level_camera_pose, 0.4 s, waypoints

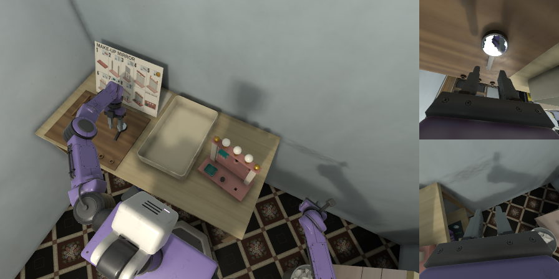R 503 1010 207, 45 71 54, 77 1 -64, 30. L -451 1085 602, -14 86 -48, 96 0 -27, 42. Base. Camera 1935, 4 89 45, 100 -4 0
R626752302545571554577501436030 L387771401486586452596500473042 B500500500

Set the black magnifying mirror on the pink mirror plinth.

L386782397
